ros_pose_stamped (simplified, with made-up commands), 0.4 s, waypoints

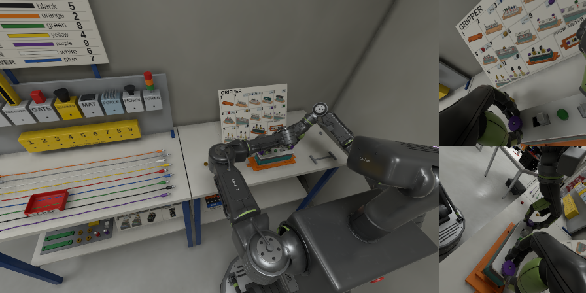R 518 -220 99, -1 1 -100, -12 99 1, 19, tips 12 29 125, 25 64 126, 6 62 125, -9 41 57, -22 42 51. L 519 -50 99, 1 -1 -100, -96 -30 -1, 20, tips 13 -27 124, 23 -62 125, 6 -63 125, -10 -41 57, -21 -41 52. Base. Camera -40 387 815, 65 -24 -72, -29 -96 7
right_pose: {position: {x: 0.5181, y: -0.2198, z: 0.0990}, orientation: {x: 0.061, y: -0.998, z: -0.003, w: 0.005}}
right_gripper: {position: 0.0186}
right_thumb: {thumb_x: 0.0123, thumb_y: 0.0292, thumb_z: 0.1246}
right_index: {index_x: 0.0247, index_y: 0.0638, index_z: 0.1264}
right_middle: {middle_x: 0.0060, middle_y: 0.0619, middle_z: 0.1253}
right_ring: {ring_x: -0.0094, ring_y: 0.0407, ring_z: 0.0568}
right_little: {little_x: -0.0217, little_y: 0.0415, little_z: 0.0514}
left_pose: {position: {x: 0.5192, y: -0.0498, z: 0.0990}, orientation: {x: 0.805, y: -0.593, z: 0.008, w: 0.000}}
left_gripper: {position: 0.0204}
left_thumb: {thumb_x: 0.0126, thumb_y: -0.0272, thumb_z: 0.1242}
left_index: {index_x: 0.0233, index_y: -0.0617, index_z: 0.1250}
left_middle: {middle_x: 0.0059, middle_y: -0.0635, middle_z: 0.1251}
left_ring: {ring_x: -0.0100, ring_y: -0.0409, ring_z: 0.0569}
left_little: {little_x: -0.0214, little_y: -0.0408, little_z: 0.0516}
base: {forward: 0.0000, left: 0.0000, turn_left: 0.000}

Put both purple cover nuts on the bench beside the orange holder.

right_pose: {position: {x: 0.5163, y: -0.2193, z: 0.0997}, orientation: {x: 0.078, y: -0.997, z: -0.001, w: 0.006}}
right_gripper: {position: 0.0129}
right_thumb: {thumb_x: 0.0156, thumb_y: 0.0350, thumb_z: 0.1231}
right_index: {index_x: 0.0232, index_y: 0.0588, index_z: 0.1248}
right_middle: {middle_x: 0.0059, middle_y: 0.0602, middle_z: 0.1244}
right_ring: {ring_x: -0.0104, ring_y: 0.0406, ring_z: 0.0654}
right_little: {little_x: -0.0207, little_y: 0.0391, little_z: 0.0588}
left_pose: {position: {x: 0.5187, y: -0.0484, z: 0.0993}, orientation: {x: 0.815, y: -0.580, z: 0.006, w: -0.004}}
left_gripper: {position: 0.0159}
left_thumb: {thumb_x: 0.0156, thumb_y: -0.0332, thumb_z: 0.1235}
left_index: {index_x: 0.0234, index_y: -0.0603, index_z: 0.1251}
left_middle: {middle_x: 0.0059, middle_y: -0.0619, middle_z: 0.1250}
left_ring: {ring_x: -0.0102, ring_y: -0.0402, ring_z: 0.0652}
left_little: {little_x: -0.0206, little_y: -0.0392, little_z: 0.0585}
base: {forward: 0.0000, left: -0.0001, turn_left: 0.000}
